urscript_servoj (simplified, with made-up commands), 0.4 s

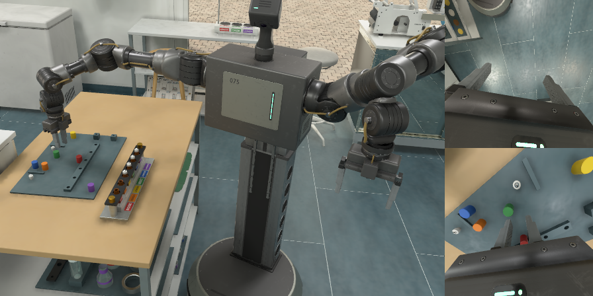R joints 97 89 -119 63 -70 10 -27, 282 -775 73, 0 1 -100, -100 -6 0, 29. L joints -20 137 25 110 -69 39 137, 435 436 385, 0 0 -100, 0 100 0, 110. Torso joints 756. Base. Camera 1307 474 990, -77 -37 -52, -46 89 4
right: servoj([1.6859, 1.5478, -2.0749, 1.1066, -1.2288, 0.1813, -0.4680])
right: rq_move(189)
left: servoj([-0.3555, 2.3925, 0.4326, 1.9230, -1.1982, 0.6794, 2.3879])
left: rq_move(0)
set_torso([0.756])
set_base([0.000, 0.000, 0.0000])

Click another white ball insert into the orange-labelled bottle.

right: servoj([1.4556, 1.3687, -2.1717, 0.6629, -1.0614, 0.5236, -0.6086])
left: servoj([-0.3549, 2.3920, 0.4321, 1.9239, -1.1986, 0.6790, 2.3878])
set_base([0.000, 0.000, 0.0001])
